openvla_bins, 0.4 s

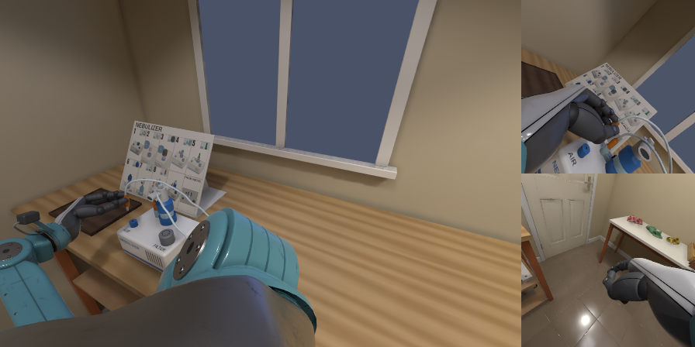R 355 566 -263, -5 64 76, 98 19 -9, 0, tips 33 78 94, 28 110 121, 5 40 64. L -365 67 589, 82 -23 52, 57 38 -73, 5, tips 15 -36 124, 23 -53 126, 6 -58 125. Base. Head 85 28. Camera 517, 0 -88 -47

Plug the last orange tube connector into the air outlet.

128 128 128 128 128 128 0 128 128 128 128 128 128 128 128 128 127 145 137 132 121 119 0 128 128 128 128 128 128 128 128 128 128 128 128 128 128
